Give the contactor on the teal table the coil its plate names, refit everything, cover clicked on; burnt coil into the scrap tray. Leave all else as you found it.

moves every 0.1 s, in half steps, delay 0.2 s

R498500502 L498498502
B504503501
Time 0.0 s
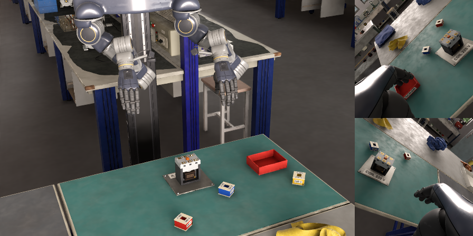C526 R459687661500600500519500402096t515488623i521606624m504606625r487607622l472604602e461689740 L544688675500600500481500598096t515512623i521394624m504394625r487393622l472396602e567686754

B515510502
B528518504
B538525506
B543529506
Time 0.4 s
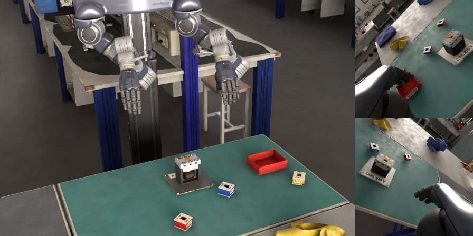C526 R464687657501600500520500402096t515488623i521606624m504606625r487607622l472604602e466689735 L548687672500600500480500598096t515512623i521394624m504394625r487393622l472396602e572686750

B543528506
B537524505
B526517504
B511508502
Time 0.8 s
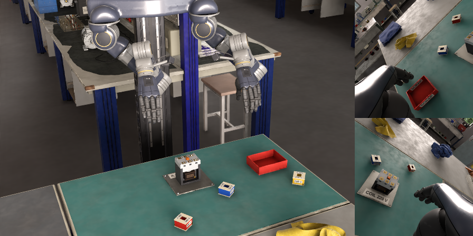C526 R484688639499600501522501402096t515488623i521606624m504606625r487607622l472604602e482689720 L568689656499600501478499598096t515512623i521394624m504394625r487393622l472396602e588686736

hold
hold
hold
hold
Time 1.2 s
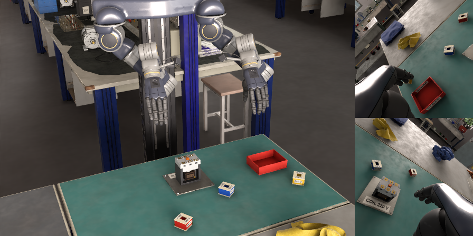C526 R485687639500600500522500403096t515488623i521606624m504606625r487607622l472604602e485689718 L569688656500600500478500598096t515512623i521394624m504394625r487393622l472396602e590686735

hold
hold
hold
R494496506
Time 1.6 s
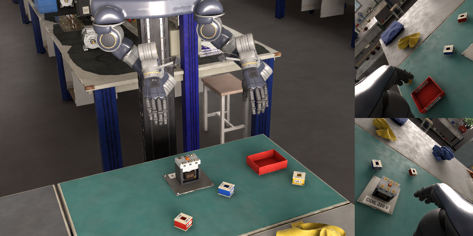C526 R486688638500600500522501402096t515488623i521606624m504606625r487607622l472604602e485689717 L570689654499600501478499598096t515512623i521394624m504394625r487393622l472396602e590686735

hold
hold
hold
Ri501500500m501500500r500484501l500495502
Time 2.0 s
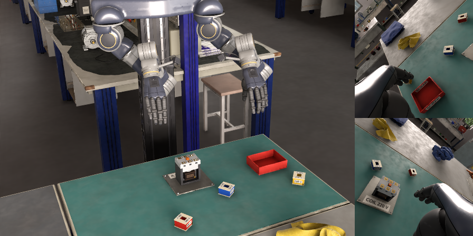C526 R485687638500600500522500403096t515488623i521606624m504606625r487607622l472604602e485689717 L570688655500600500478500598096t515512623i521394624m504394625r487393622l472396602e590686735

R498500502i502500500r500456492l502471507
Rm502500500r502438465l506442491
Ri502500500r503452448l507441463
Rr503478457l505466455
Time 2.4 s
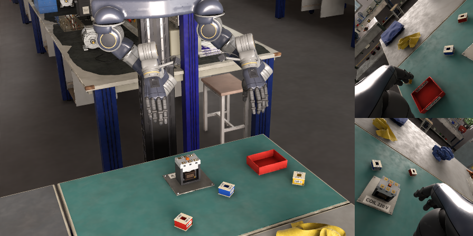C526 R485688638500600500522500402096t515488623i523605624m505606625r488562612l474573608e485689717 L570688655500600500478499598096t515512623i521394624m504394625r487393622l472396602e590686734

Rl501492466
Rr500500495l500500489
Rr500500496l501500495
Rl500501498
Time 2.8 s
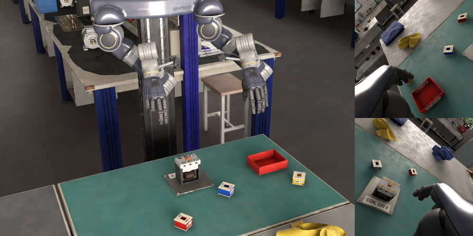C526 R485688638500600500522500402096t515488623i524605624m506606625r490540570l479538562e485689717 L570688655500600500478499598096t515512623i521394624m504394625r487393622l472396602e590686734

Rl500500498 Li501500500r500516501l500505502
Rl500501499 Li502500500m501500500r500544493l502529507
Lm502500500r502562465l506558491
Li502500500r503549448l507559463
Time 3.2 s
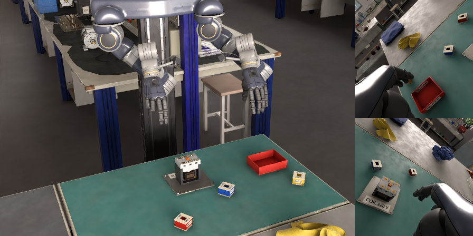C526 R485688638500600500522500403096t515488623i524605624m506606625r490540567l479539560e485689717 L570688655500600500478499598096t515512623i522395624m504394625r487412622l472405606e590686734

Lr502520457l505534455
Lr501504480l501507468
Ll500499487
Rt500502501i500496501m500498500 Lr500500498
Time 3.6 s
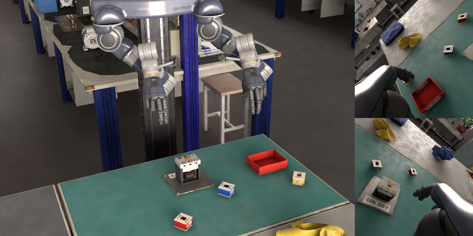C526 R485688638500600500522500403096t515488623i524605624m506606625r490540567l479539559e485689717 L570688655500600500478499598096t515512623i524395624m506394625r490459571l478461565e590686734

R504504492500498500500t500510501i500486501m500489500 L494502494500504500500r500500496l500500497
R515508481500496500500t500511501i500486501m500488500 L491506483500510500500r500500498l500500498
R530516464500494500500t500513501i500489500m500488500 L486512467500520500500r500500498
R545524447500490500500t500505500i500497500m500495500 L481516453500528500500r500500499
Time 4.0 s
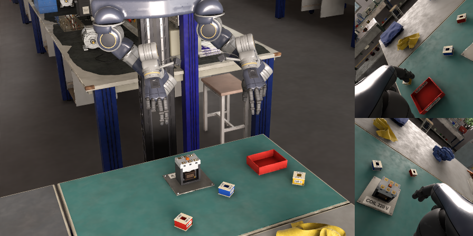C526 R487688636500600500524500403084t515496624i524593626m506597625r490540566l479539559e485689716 L569689653499600501481499598096t515512623i524395624m506394625r490460568l478461560e590686734

R556532435500488498500t500505500i500497500m500495500 L477528443498532498500
R560536431498488498500i500499500m500499500e514484469 L477542441498532498500r500500499
R558544435498488500500t500511501i500495500m500495500r500501498l500500499 L481560457498526500500
R552552441498488500500t500502500i500500499m500499500r500500499l500499500 L487574475498516500500
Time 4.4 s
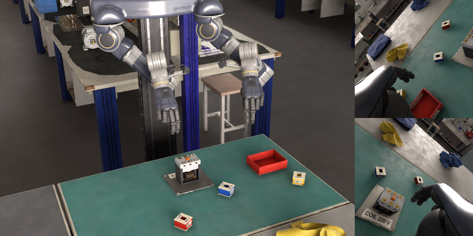C526 R499695622500600501532501405071t515503624i524588626m506591625r490540566l479539559e488686710 L565696641500600501504499600096t515512623i524395624m506394625r490460567l478461560e590686728

R539560454498492498500t500508500i500496500m500495500r500500498l500500499 L493582490498508500500e471530524
R526566469498494498500t500497499i500502500m500499500r500500501l500500501 L494582496
R513558485 L496566498500502500500
R504542494m500501500 L496546500
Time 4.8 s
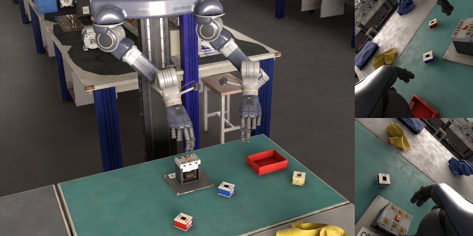C526 R508708612500600501538501408061t515510625i524586625m506587625r491540565l479539559e487687705 L563713637500600500512500599096t515512623i524395624m506394625r490460566l478461560e584692732

R500524500 L498524502
hold
hold
hold
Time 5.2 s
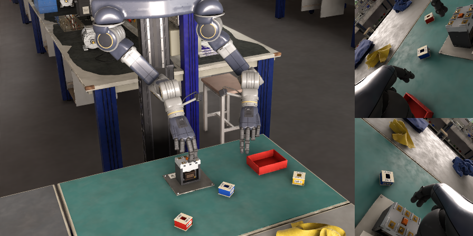C526 R509714611500600500538500408067t515506624i524588625m506588625r490540566l479539560e484689706 L563720637500600500513500599096t515512623i524395624m506394625r490460566l478461560e581695734

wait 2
R496498502
hold
R496498502 L496496502
hold
L498498502
hold
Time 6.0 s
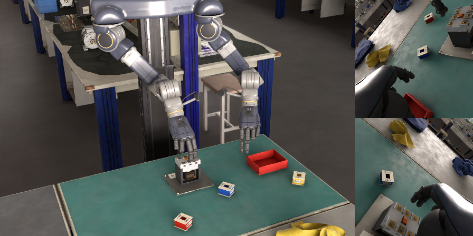C526 R509714611500600500538500408067t515506624i524588625m506588625r490540566l479539560e484689706 L563719637500600500513500599096t515512623i524395624m506394625r490460566l478461560e581694734

R498502502t500503500i500499500m500499500
R498514502t500508500i500497500m500497500r500500498l500500498
R498526504500498500500t500503500i500499500m500499500r499500500l501500500
R498536504t500499500i500499500
R498538502t500505500i500495500m500495500r500500501l500500501e492508508
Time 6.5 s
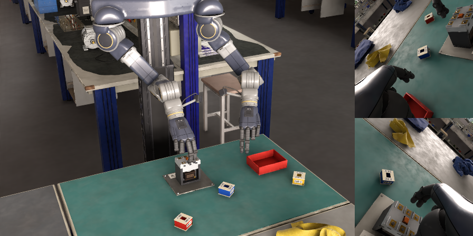C526 R509717611500600500539500408060t515511624i524586625m506586625r490540565l479539559e483690706 L563719637500600500513500599096t515512623i524395624m506394625r490460566l478461560e581694734

R498532502t500505500i500495500
R498520502i500495500
Rt500499500i500495500m500495500
Ri500495500m500495500
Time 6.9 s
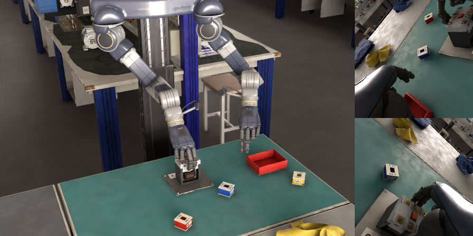C526 R509724611500600500539500408053t515513624i524581625m506581625r490540566l479539560e481692708 L563719637500600500513500599096t515512623i524395624m506394625r490460566l478461560e581694734

Ri500495500m500495500
Ri500495500m500495500
Rt500503500i500499500m500499500
Rt501515499i499493499m500494498r500500498l500500498
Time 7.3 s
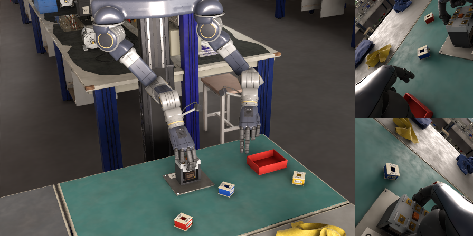C526 R509724611500600500539500408050t515511624i524576626m506576626r490540566l479539560e481692708 L563719637500600500513500599096t515512623i524395624m506394625r490460566l478461560e581694734

Rt502527495i499488497m500488496r500500497l501500497
Rt502532493i498484497m500485495
Rm500485495r500500497l501501497
Rt502532492i498482496m500483495r500500497
R498496500l500500498
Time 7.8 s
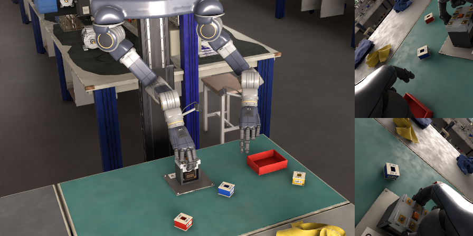C526 R509724611500600500539500408046t515515624i523576625m506576625r490540563l479539557e481692708 L563719637500600500513500599096t515512623i524395624m506394625r490460566l478461560e581694734

R498486502r500500497l500500498
R498474502
R500462502m499483495r500500497l500501498
R498460502
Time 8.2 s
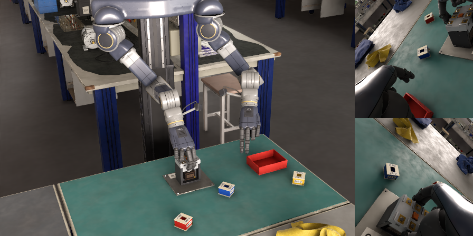C526 R509722611500600500539500408046t515515624i524575625m507576625r491540560l479540554e482692707 L563719637500600500513500599096t515512623i524395624m506394625r490460566l478461560e581694734

R498452500
R496448500r499501498l500501498
R492448496
R483454487
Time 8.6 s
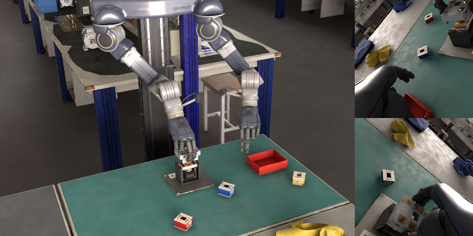C526 R509712611500600500539500408045t515515624i523575625m506575625r490540557l479541552e485689705 L563719637500600500513500599096t515512623i524395624m506394625r490460566l478461560e581694734

R470464472r500502499e518476467
R453476455e513476455
R437488440
R428498432
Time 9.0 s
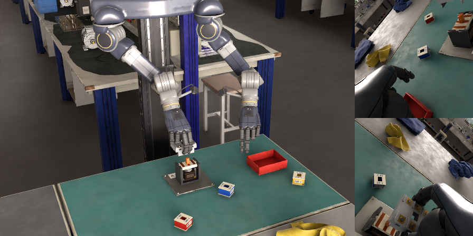C526 R503705605500600500539500408045t515515624i523575625m506575625r490542556l478542551e488684698 L563719637500600500513500599096t515512623i524395624m506394625r490460566l478461560e581695734

R424504429
R432520438500500500500
R450548457e478502467
R469572474e479516491
